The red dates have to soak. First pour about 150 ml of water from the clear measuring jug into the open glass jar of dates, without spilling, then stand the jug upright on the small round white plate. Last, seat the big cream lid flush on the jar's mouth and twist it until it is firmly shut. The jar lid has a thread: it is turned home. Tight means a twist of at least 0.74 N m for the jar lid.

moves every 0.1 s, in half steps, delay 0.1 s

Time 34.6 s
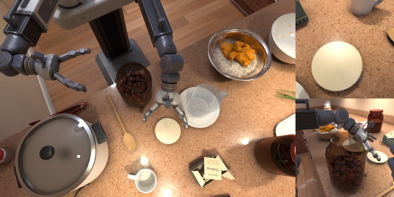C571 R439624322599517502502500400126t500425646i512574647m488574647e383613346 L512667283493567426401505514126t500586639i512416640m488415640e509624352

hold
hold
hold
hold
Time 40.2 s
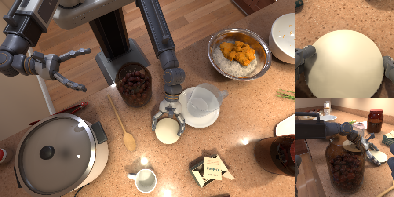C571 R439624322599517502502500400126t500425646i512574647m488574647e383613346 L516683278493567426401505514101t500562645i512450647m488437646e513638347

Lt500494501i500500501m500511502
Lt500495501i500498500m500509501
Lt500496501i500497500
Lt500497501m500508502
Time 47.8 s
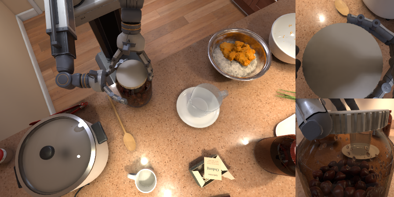C571 R473650323600504502502500400126t500408634i512591635m488591635e409640345 L479633323492589454402499517126t500576645i512426646m488425646e482587379

L499498496558500490500
L500498497548500491500
L499498499537500494500
L497498500525500497500
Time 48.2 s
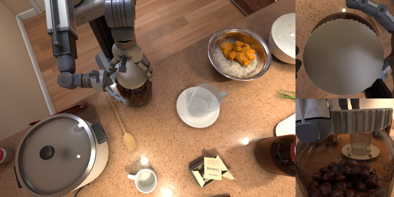C571 R474650323600504502502500400126t500408634i512591635m488591635e410640346 L479633323498600491401500517126t500576645i512426646m488426646e479579355

L499498501514500497500
hold
hold
hold
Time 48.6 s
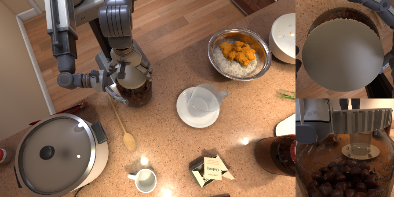C571 R474650323600504502502500400126t500408634i512591635m488591635e410640346 L479633323500600500401500517126t500576645i512426646m488426646e478578347

hold
Rt500505504i500495504m500495504 L501500501t500494500i500506500m500506500
L503500500
Rt500505504i500494504m500494504 Lt500495500i500506500m500505500
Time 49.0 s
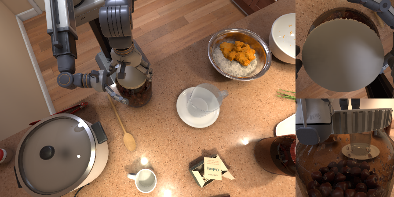C571 R474650323600504502502500400126t500410636i512589637m488589637e410640346 L479634323500600500401500517126t500573646i512429646m488429647e478579347

Rt500505504i500494504m500494504 Lt500496500i500505500m500505500
Rt500506504i500494504m500494504 Lt500496500i500506500m500505500
Rt500506504i500495503m500495503 Li500506500m500505500
Rt500506503i500495503m500495503 L500498503t500497500i500505500m500505500
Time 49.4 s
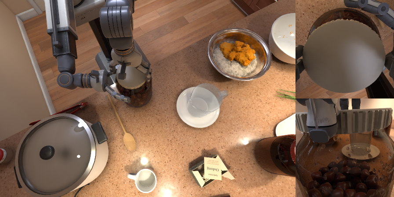C571 R474650323600504502502500400126t500417641i512583642m488583642e410640346 L479634322500600500401500517114t500567646i512436646m488436647e478579347

Rt500505503i500495503m500495503 Lt500497500i500500501m500501500
Rt500504502i500495503m500495503 Lt500497500i500499500m500499500
Rt500499499i500498501m500500499 Lt500495501i500507501m500506501
Rt500512504i500491503m500490504 Lt500482503i500520502m500519502
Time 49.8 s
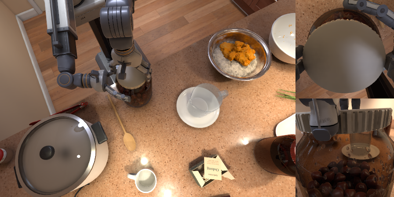C571 R474650323600504502502500400126t500420643i512579644m488580644e410640346 L479634323500600500401500517111t500564645i512436646m488436646e478579347

Rt500526508i500480506m500479507 Lt500468502i500530502m500530502
Rt500538508i500471507m500470508 Lt500463500i500532501m500532501
Rt500537508 Lt500463499i500533500m500532500
Rt500538508i500472507m500470508
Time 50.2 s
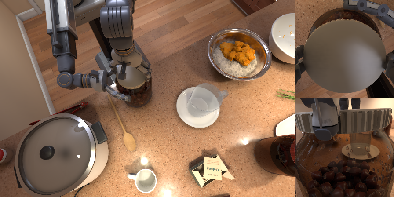C571 R474650323600504502502500400126t500422643i512577645m488578644e410640346 L479634323500600500401500517106t500562646i512439647m488439647e478579347

hold
L500498503501502501500
L500500503501514501500
L499502501500534500500
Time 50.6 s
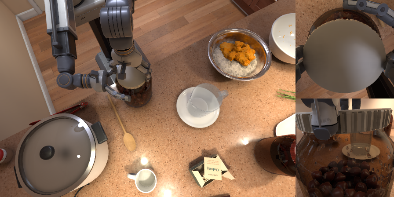C571 R474650323600504503503500400126t500422644i512577645m488578644e410640345 L479634323500600501402500519106t500562646i512438646m488439646e478579347

L499502501500562500500
L500502503500586500500
L501502501501598501500
L500502500501600501500
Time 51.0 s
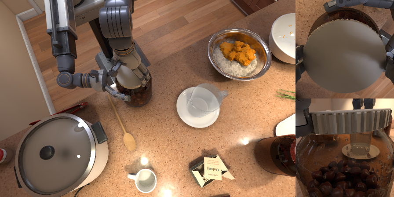C571 R474650323600504502502500400126t500422644i512577645m488578644e410640346 L479634323501600500422500562106t500562646i512439646m488439646e478579347

L500502500500600500500
L500502500500602500500
L500502500501602501500
L501502499501602501500
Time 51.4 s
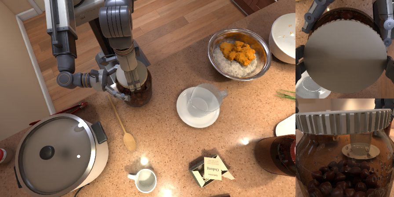C571 R474650324600504502502500400126t500422644i512577645m488578644e410640346 L479634323501600500482500598106t500563646i512439646m488440646e478579347

L500502500500602500500
L499502499500600500500t500460499i500533500m500532500
L499502499500600500500
L500502497500600500500
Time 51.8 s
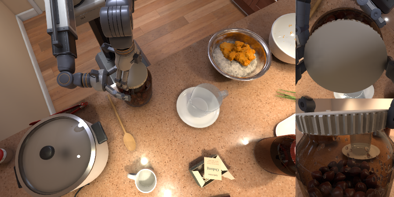C571 R474650324600504502502500400126t500422644i512576645m488578644e410640346 L479634323500600500551500586106t500563645i512440646m488440646e478579348

L500502497500592500500
L499502499500582500500
L497502497500572500500
L497502497500562500500
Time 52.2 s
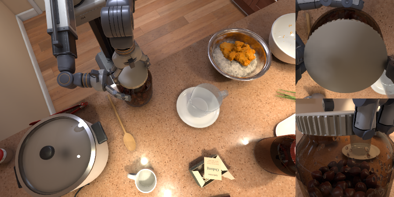C571 R474650324600504502502501400126t500422644i512576645m488578644e410640346 L479634323500600500592500540106t500563645i512440646m488440646e478579348

L497502497500552500500
L497502497500544500500
L497502497500536500500
L496502499500532500500
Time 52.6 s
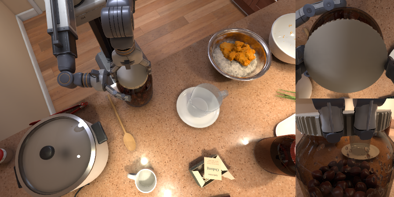C571 R474650323600504501501501400126t500423644i512576645m488578644e410640346 L480634323500600500600500507106t500563645i512440646m488440646e478579347

L494502500500528500500
Rt500534506i500471507m500469508 L493502501500524500500
L493502501500516500500
hold
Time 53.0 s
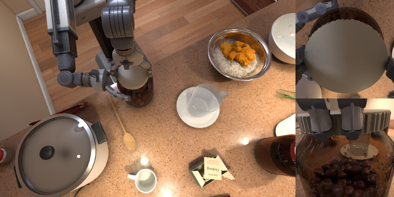C571 R474650323600504499499500400126t500425645i512576645m488578644e410640347 L480634323500600500600499493105t500564645i512441647m488441647e478579347

hold
L492504500500516500500
L492504500500522500500
L492504500501518501500
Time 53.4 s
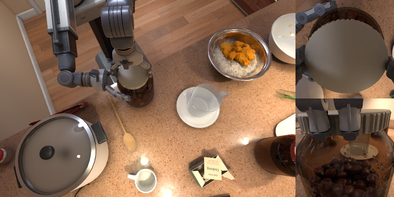C571 R474650323600504499499500400126t500425645i512576645m488578644e410640347 L480634323501600499599499489105t500564645i512442647m488441647e478579347

Li500529500
hold
hold
L490504501500516503500
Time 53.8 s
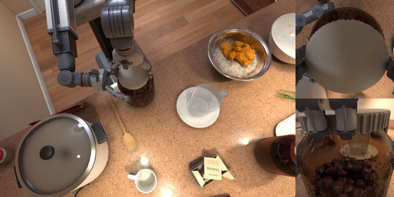C571 R474650323600504499499500400126t500426645i512576645m488577644e410640347 L480634323501600500599499486106t500565645i512442647m488442647e478579347

L492504500500522503500
hold
L490504501501512501500m500528499
hold
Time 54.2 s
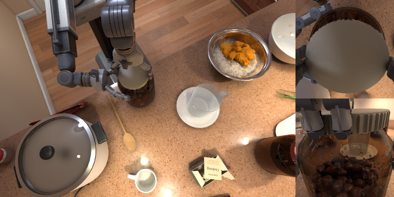C571 R474650323600504499499500400126t500427646i512575645m488577645e409640347 L481634323501600499598499480106t500565645i512442647m488443647e478579348

hold
R499498501500500500500 L499498501500500500500
Rt500531506i500471507m500469507
hold
